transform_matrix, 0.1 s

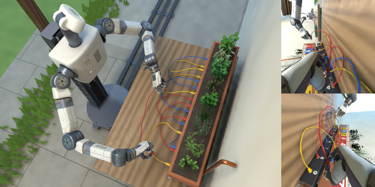R 694 -283 142, 74 10 -66, -14 99 -1, 3, tips 17 33 107, 18 57 108, 6 45 63, -10 43 56, -22 42 51. L 551 128 83, 74 10 -67, -15 99 -1, 3, tips 17 -34 106, 18 -58 108, 6 -45 63, -10 -43 56, -22 -42 51. Base. Camera 863 -447 1422, -30 32 -90, 86 51 -10
right matrix: -0.654 -0.143 0.743 0.694 -0.103 0.990 0.100 -0.283 -0.750 -0.011 -0.662 0.142; gripper: 0.003; thumb: 0.017 0.033 0.107; index: 0.018 0.057 0.108; middle: 0.006 0.045 0.063; ring: -0.010 0.043 0.056; little: -0.022 0.042 0.051
left matrix: -0.659 -0.146 0.738 0.551 -0.107 0.989 0.100 0.128 -0.744 -0.013 -0.668 0.083; gripper: 0.003; thumb: 0.017 -0.034 0.106; index: 0.018 -0.058 0.108; middle: 0.006 -0.045 0.063; ring: -0.010 -0.043 0.056; little: -0.022 -0.042 0.051
base: 0.000 0.000 0.000

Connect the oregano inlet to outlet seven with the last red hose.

right matrix: -0.654 -0.143 0.743 0.702 -0.123 0.989 0.082 -0.285 -0.746 -0.038 -0.664 0.144; gripper: 0.000; thumb: 0.018 0.044 0.102; index: 0.021 0.045 0.100; middle: 0.006 0.045 0.062; ring: -0.010 0.044 0.055; little: -0.021 0.042 0.051
left matrix: -0.657 -0.145 0.739 0.576 -0.128 0.989 0.081 0.097 -0.743 -0.041 -0.668 0.112; gripper: 0.001; thumb: 0.017 -0.036 0.104; index: 0.019 -0.053 0.106; middle: 0.006 -0.045 0.062; ring: -0.010 -0.044 0.055
